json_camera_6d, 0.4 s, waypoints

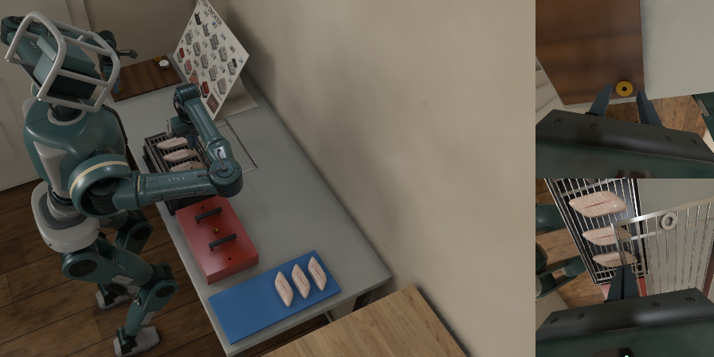R -238 -109 1771, -4 62 78, 89 -34 31, 2. L -583 -360 2162, -3 62 78, 9 78 -62, 44. Base. Camera 2319, 3 -63 -78
{"right": {"position": [-0.238, -0.109, 1.771], "rotation": [-0.460, -0.704, 0.541, 0.887, -0.340, 0.312], "gripper": 0.002}, "left": {"position": [-0.583, -0.360, 2.162], "rotation": [0.996, -0.049, 0.081, 0.088, 0.780, -0.619], "gripper": 0.044}, "base": [0.000, 0.000, 0.000]}

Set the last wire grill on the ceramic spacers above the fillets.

{"right": {"position": [-0.327, -0.149, 1.762], "rotation": [-0.464, -0.699, 0.544, 0.885, -0.348, 0.308], "gripper": 0.000}, "left": {"position": [-0.583, -0.360, 2.163], "rotation": [0.996, -0.049, 0.080, 0.088, 0.780, -0.619], "gripper": 0.044}, "base": [0.000, 0.000, 0.000]}
